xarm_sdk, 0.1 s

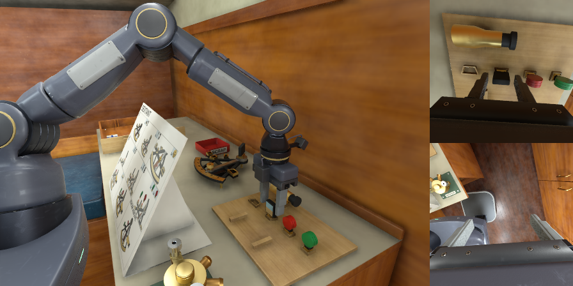R 300 -353 395, 0 0 -100, 0 -100 0, 110. L 591 151 53, 0 0 -100, 25 -97 0, 50. Base. Camera 365 -324 406, 17 92 -34, 98 -19 -3
right.set_servo_cartesian([299.8, -353.3, 394.6, -180.0, 0.1, 0.0])
right.set_gripper_position(850)
left.set_servo_cartesian([590.5, 151.4, 52.9, -179.8, 0.1, 14.6])
left.set_gripper_position(385)
base.move(0.0, 0.0, 0.0)

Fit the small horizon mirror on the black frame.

right.set_servo_cartesian([299.6, -353.2, 394.7, -180.0, 0.0, 0.0])
left.set_servo_cartesian([590.4, 151.9, 45.1, -179.8, 0.1, 14.4])
left.set_gripper_position(358)
base.move(-0.1, 0.2, 0.0)
